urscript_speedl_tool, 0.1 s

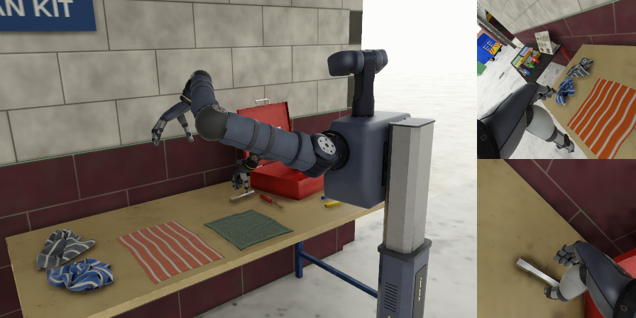R -15 643 1852, 0 100 0, -68 0 73, 56, tips 15 12 125, 21 82 125, 4 83 125, -12 83 122, -28 85 109. L -234 263 1296, 0 100 0, 98 0 18, 96, tips 15 12 123, 21 -106 124, 4 -106 125, -13 -107 122, -28 -104 102. Base. Camera 697, -1 25 97, 100 4 0

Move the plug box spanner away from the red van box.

speedl(in_tool([-0.003, 0.002, 0.027, 0.00, 0.00, 0.00]), a=5) # right
rq_move(108) # right
set_thumb([0.000, 0.000, 0.000]) # right
set_index([0.000, 0.000, 0.000]) # right
set_middle([0.000, 0.000, 0.000]) # right
set_ring([0.000, 0.000, 0.000]) # right
set_little([0.000, 0.000, 0.000]) # right
speedl(in_tool([0.000, 0.000, 0.000, 0.00, 0.00, 0.00]), a=5) # left
rq_move(0) # left
set_thumb([0.000, 0.000, 0.000]) # left
set_index([0.000, 0.000, 0.000]) # left
set_middle([0.000, 0.000, 0.000]) # left
set_ring([0.000, 0.000, 0.000]) # left
set_little([0.000, 0.000, 0.000]) # left
set_base([0.000, 0.000, 0.00])
